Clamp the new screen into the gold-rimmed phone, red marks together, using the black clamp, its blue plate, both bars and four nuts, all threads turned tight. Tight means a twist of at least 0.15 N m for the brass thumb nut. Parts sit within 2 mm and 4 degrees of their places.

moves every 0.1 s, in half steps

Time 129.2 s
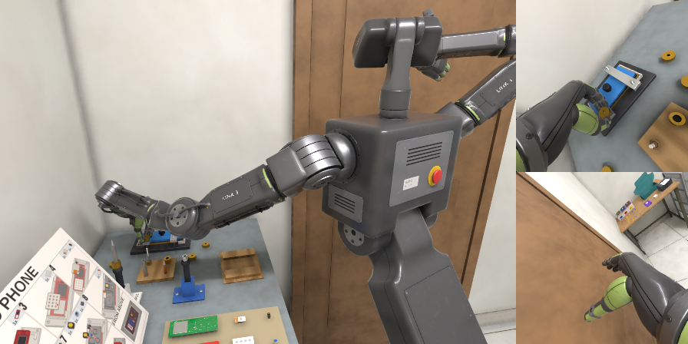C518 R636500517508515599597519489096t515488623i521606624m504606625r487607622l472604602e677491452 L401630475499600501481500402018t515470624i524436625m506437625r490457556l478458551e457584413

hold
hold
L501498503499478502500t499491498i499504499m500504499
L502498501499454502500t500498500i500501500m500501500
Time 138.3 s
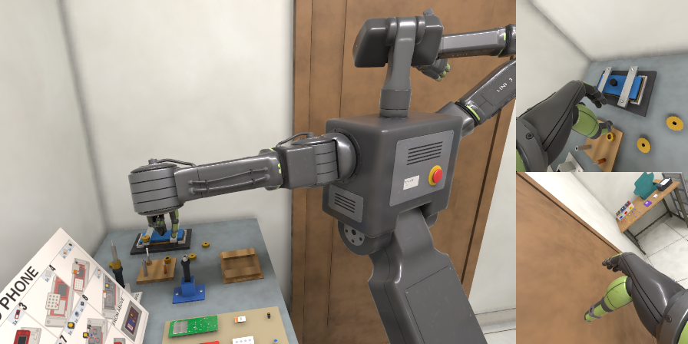C518 R637500517508515599597519489096t515488623i521606624m504606625r487607622l472604602e677491452 L426623467498600500583502444035t515479624i524428625m507428625r490460563l479461557e452551380

L591516474498494499500r500500502l500500502
L574522479499496497500r500500502
L551526486
L528524493
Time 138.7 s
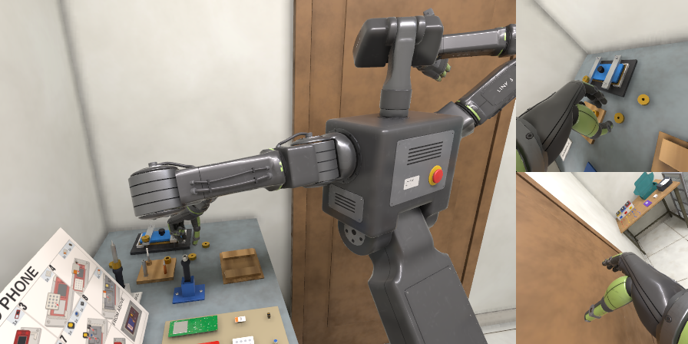C518 R637500517508515599597520489096t515488623i521606624m504606625r487607622l472604602e677491452 L442627462499600500585501447036t515479624i524428625m507428625r490460566l478461559e453552377

L512520499
hold
hold
hold
hold
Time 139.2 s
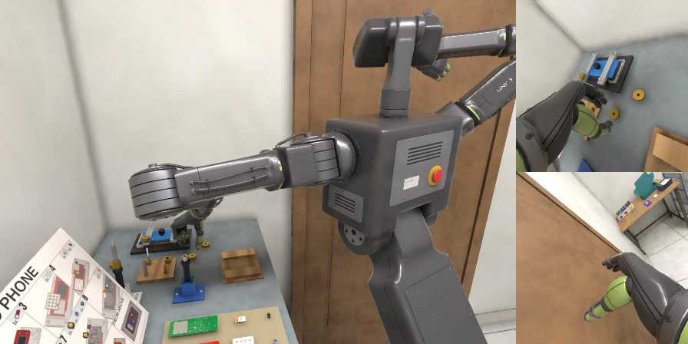C518 R637500517508515599597520489096t515488623i521606624m504606625r487607622l472604602e677491452 L444630462499600500585501447036t515479624i524428625m507428625r490460566l478461559e453553378

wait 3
L501500503
L500500504
hold
hold
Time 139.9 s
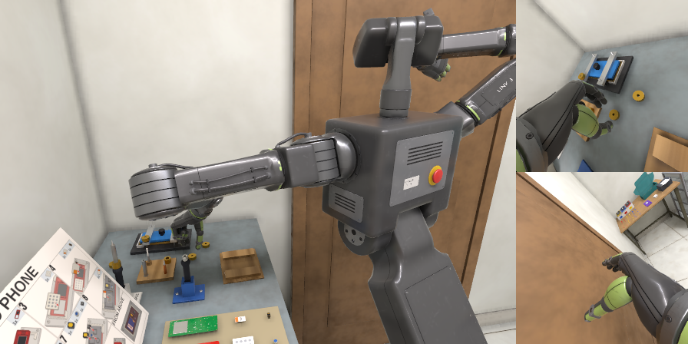C518 R637500517508515599597520489096t515488623i521606624m504606625r487607622l472604602e677491452 L444630462499600500585501447036t515479624i524428625m507428625r490460566l478461559e452553379

hold
L499514502
L497530505499498502500
L497540505e492508527
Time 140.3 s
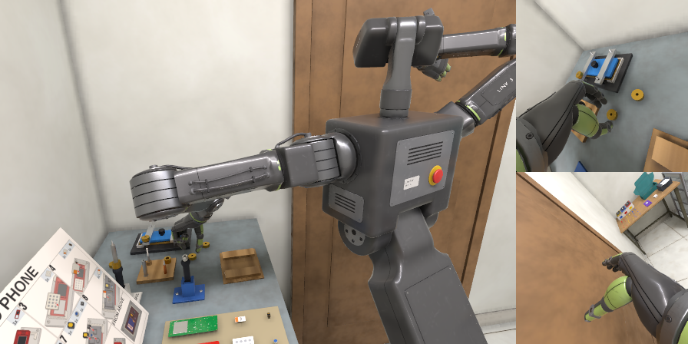C518 R637500517508515599597520489096t515488623i521606624m504606625r487607622l472604602e677491452 L443634463499600500585501448036t515479624i524428625m507428625r490460566l478461559e452554380

L498544504
L498534504
L502524501
L502510501
